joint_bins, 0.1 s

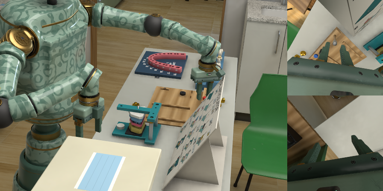R joints 52 61 -43 125 128 -136 -68, 383 -299 150, 1 0 -100, 13 99 0, 90. L joints 93 15 -90 43 122 -105 12, 633 189 141, 0 0 -100, -75 -66 0, 30. Torso joints 362. Base. Camera 1062 -1510 974, -34 83 -44, 92 40 4

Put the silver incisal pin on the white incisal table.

128 128 128 128 128 128 128 209 125 129 129 129 124 134 125 70 128 128 128 128
